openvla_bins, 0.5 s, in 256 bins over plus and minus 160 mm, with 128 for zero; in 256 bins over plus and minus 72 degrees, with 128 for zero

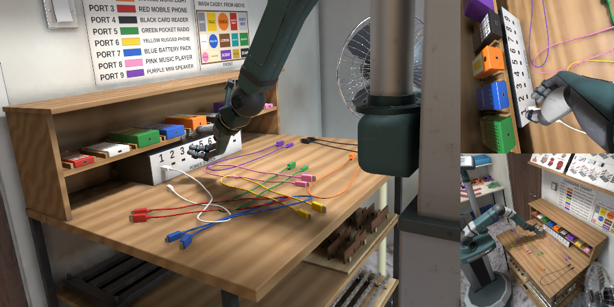R -105 -24 1056, -91 14 38, 37 67 64, 26, tips 15 26 124, 24 67 125, 6 68 125. Base. Camera 1117, -8 -96 -25

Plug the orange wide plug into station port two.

128 128 128 128 128 128 70 128 128 128 128 128 128 128 128 128 188 128 128
